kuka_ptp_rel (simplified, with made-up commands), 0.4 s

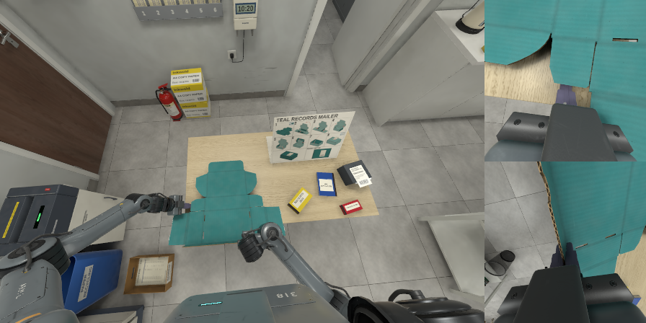R joints -21 6 -36 112 -81 -97 28, 139 -25 932, 0 0 -100, 100 -2 0, 7. L joints 34 53 -88 78 -33 9 12, 332 275 823, -1 -50 -87, -100 2 0, 0. Torso joints 638. Base. Camera 215 -5 1745, 36 -3 -93, -9 -100 0

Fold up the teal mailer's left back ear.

R: PTP_REL {A1 24.58, A2 14.96, A3 -33.25, A4 -10.65, A5 24.58, A6 21.00, A7 9.30}
R: GRIP(0.1)
L: PTP_REL {A1 -0.11, A2 0.05, A3 0.11, A4 1.62, A5 0.03, A6 -1.38, A7 0.82}
SET_torso({t1 1.0})
